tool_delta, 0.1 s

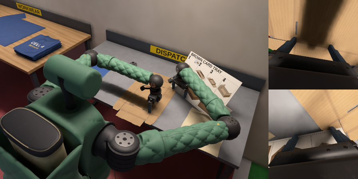R 342 1027 1167, 5 100 3, -56 0 83, 110. L 150 1037 1034, 0 100 0, 50 0 87, 110. Base. Camera 1054, 1 65 76, 100 -2 0

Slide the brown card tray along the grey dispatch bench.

R500500500 L500500505 B500500500
